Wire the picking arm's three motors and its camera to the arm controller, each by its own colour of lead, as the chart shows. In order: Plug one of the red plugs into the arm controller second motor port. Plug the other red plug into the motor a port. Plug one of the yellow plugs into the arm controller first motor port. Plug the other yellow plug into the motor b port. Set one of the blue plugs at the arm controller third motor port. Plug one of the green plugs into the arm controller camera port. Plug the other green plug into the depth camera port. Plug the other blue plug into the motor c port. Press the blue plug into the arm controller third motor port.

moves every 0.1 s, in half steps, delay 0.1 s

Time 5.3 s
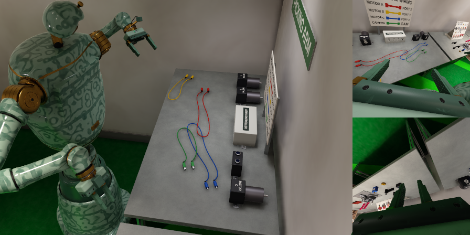C538 R438741438548582470552500585030e344697426 L463691635560555441433494426110e371703665

R502498500500500500500
hold
hold
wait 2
L503498497498502500500
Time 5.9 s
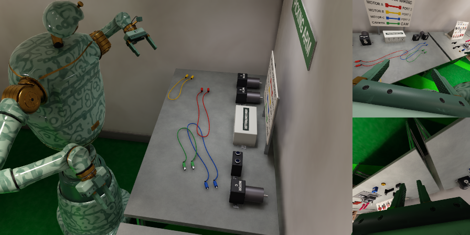C538 R438741438548583471552500585029e345698426 L463691635560555441433494426110e371703665

L507494489493502496500
L513490481489504495500e510506502
L520486470483506494500e513504505
L526478461478508490500e521508507
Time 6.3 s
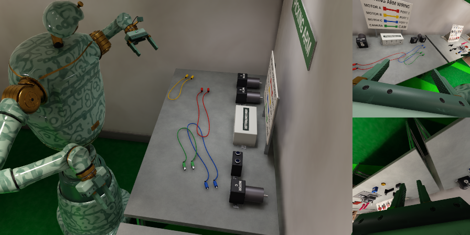C538 R438741438548583471552500585029e345698426 L465690632560550437431491428110e373704666

L528472453470508488500e526512504
L532464448464510489500e530514505
L533456442457510489500e533514506
L535448441451510492500e539516508
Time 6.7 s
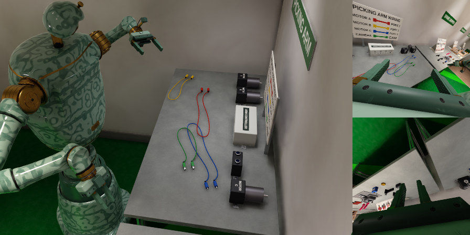C538 R438741438548583470552500585029e345698426 L471683622558529424425481436110e378706667

L537442443445508497500e544518507
L539436444438508499500e548518506
L541436451435508504500e550516504
L546440458431506514500e553516503
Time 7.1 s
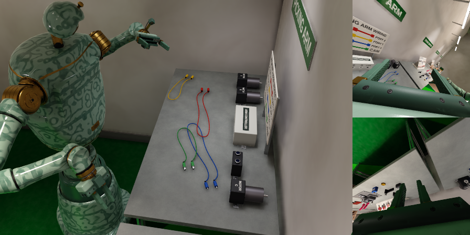C538 R438741438548583471552500585029e345698426 L479672610553496415421460453110e387709669

L552446464428504523500e555514501
L559458469428502532500e557512502
L566476473432500541500e557508502
L576500476435498552500e557504502
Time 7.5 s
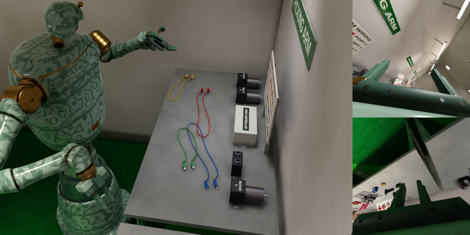C538 R438741438548583471552500585029e345698426 L491662603555464424431430483110e399711670

L581526475440496559500e557500502
L581556471448494567500e557496502
L579588466458492576500e555492501
L566612465467488581500e555486503
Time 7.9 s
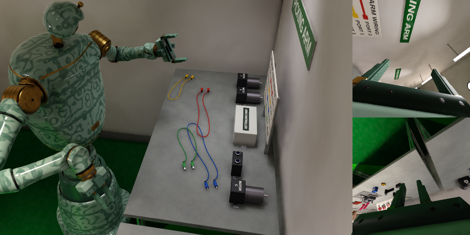C538 R438741438548583471552500585029e345698426 L508670596573465441468407516110e412712670

L552638466479486583500e553482503
L535652476485482585500e547484501
L520648493484476582500e536494495
L509634513476468581500e528508488
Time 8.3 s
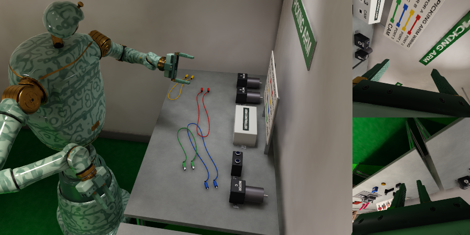C538 R438741438548583470552500585029e345698426 L518702591589510456527410535110e424710669

L500614523469462575500e519520480
L492600525464458569500e515528473
L483586520464456563500e512534468
L476576513467458560500e513536464
